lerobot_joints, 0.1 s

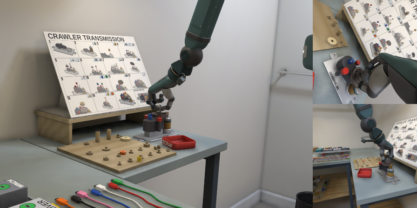R joints 16 59 102 -20 -21, 618 -158 91, 0 -22 -97, 100 1 0, 0, tips 17 35 106, 19 54 108, 6 44 63. Torso joints 852. Base. Camera 125 1036 336, 39 -91 -17, -92 -40 5
{"j1.pos": 16.1, "j2.pos": 58.7, "j3.pos": 102.0, "j4.pos": -19.7, "j5.pos": -20.8, "grip.pos": 0, "thumb_x.pos": 17.4, "thumb_y.pos": 35.3, "thumb_z.pos": 106.1, "index_x.pos": 19.4, "index_y.pos": 53.5, "index_z.pos": 107.6, "middle_x.pos": 6.4, "middle_y.pos": 44.1, "middle_z.pos": 63.0, "t1.pos": 851.6, "forward.pos": 0.0, "left.pos": 0.0, "turn_left.pos": 0.0}

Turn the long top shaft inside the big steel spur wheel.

{"j1.pos": 16.1, "j2.pos": 58.7, "j3.pos": 102.0, "j4.pos": -19.7, "j5.pos": -20.8, "grip.pos": 0, "thumb_x.pos": 17.4, "thumb_y.pos": 36.3, "thumb_z.pos": 106.1, "index_x.pos": 19.4, "index_y.pos": 52.5, "index_z.pos": 107.6, "middle_x.pos": 6.4, "middle_y.pos": 45.1, "middle_z.pos": 63.0, "t1.pos": 851.6, "forward.pos": 0.0, "left.pos": 0.0, "turn_left.pos": 0.0}
